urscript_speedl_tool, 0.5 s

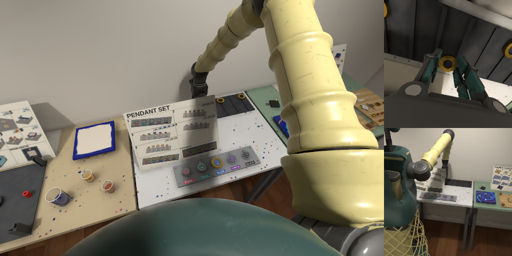R 39 726 757, 0 100 0, 96 0 29, 37. Base. Head -16 51. Camera 1639, 0 78 63, 100 0 0

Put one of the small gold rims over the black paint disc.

speedl(in_tool([-0.136, 0.182, 0.015, 0.02, -0.01, 0.00]), a=5)
rq_move(193)
set_base([0.000, 0.000, 0.000])
set_head([0.00, 0.00])
